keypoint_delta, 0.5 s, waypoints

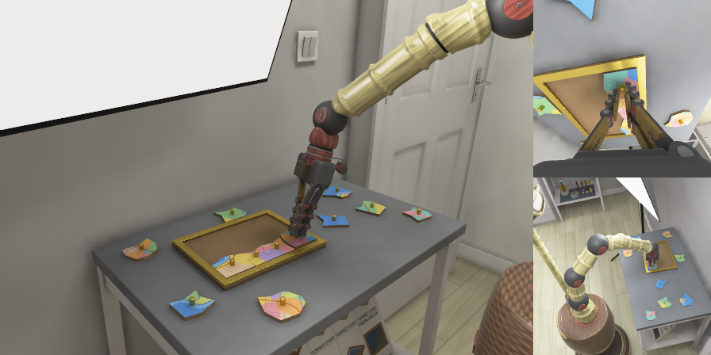R 80 477 922, -26 95 -15, 51 0 -86, 10. Base. Camera 529, 0 35 94, 100 -1 0

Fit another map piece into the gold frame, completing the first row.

R499506499493501512507501487 B500500500
